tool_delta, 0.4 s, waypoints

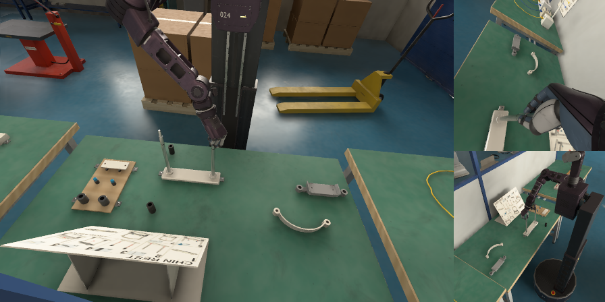R -18 508 517, -21 97 15, 78 26 -57, 5, tips 17 31 104, 15 50 105, 3 47 104, -8 34 52, -18 33 47. Base. Camera 741, 4 73 68, 100 -6 0

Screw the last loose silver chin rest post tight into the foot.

R500499499500500500495t493515494i503489497m502495497r500500497l500500497 B500500500
